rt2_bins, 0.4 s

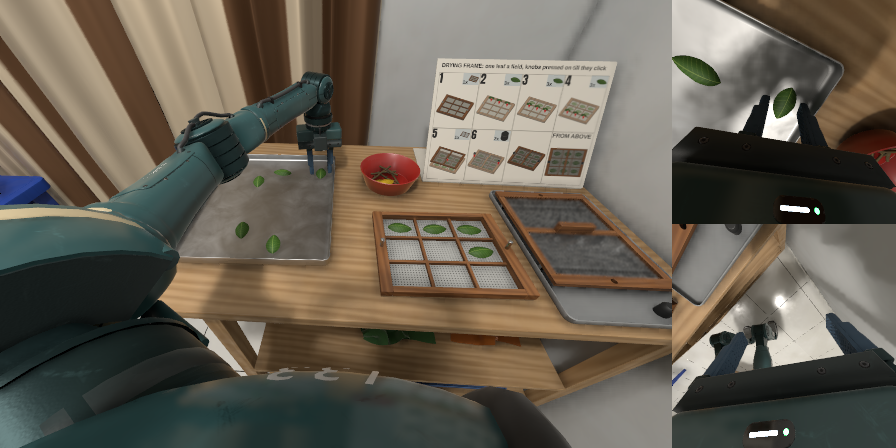R 418 -360 129, 0 0 -100, 0 -100 0, 110. L 607 411 21, 0 0 -100, 65 -76 0, 39. Base. Head 32 44. Camera 99 43 407, 61 38 -70, 53 -85 0

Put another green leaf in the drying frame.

0 128 128 128 128 128 128 0 128 128 123 128 128 137 163 128 128 128 128 128
